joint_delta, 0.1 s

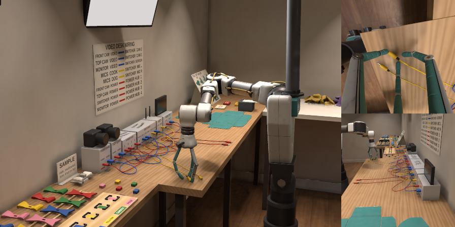R joints 98 28 -106 129 85 -76 140, 421 3 15, -1 1 -100, 78 -63 -1, 40, tips 0 -40 200, 18 10 199, -17 10 199. Torso joints 342. Base. Camera -145 1704 717, 35 -91 -22, -93 -36 0

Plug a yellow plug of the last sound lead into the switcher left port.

R500499499500498500501496t500499500i496498501m504498501 B500500500
